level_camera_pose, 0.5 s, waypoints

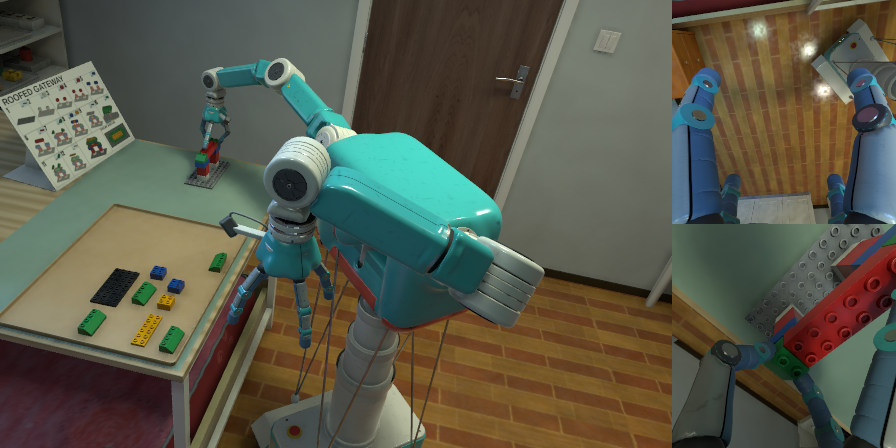R -306 837 1697, 0 100 0, -99 0 15, 25, tips 0 -18 122, 101 0 104, 0 20 122, -99 0 106. L -3 522 565, 0 100 -1, -47 0 88, 126, tips 0 73 123, 73 0 123, 0 -73 123, -73 0 123. Base. Camera 1702, 8 55 83, 99 -14 0
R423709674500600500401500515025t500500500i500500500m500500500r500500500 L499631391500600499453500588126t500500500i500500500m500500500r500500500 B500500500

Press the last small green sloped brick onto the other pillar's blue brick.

R424713674500600500401501515010t500522487i501500499m500469480r501500501
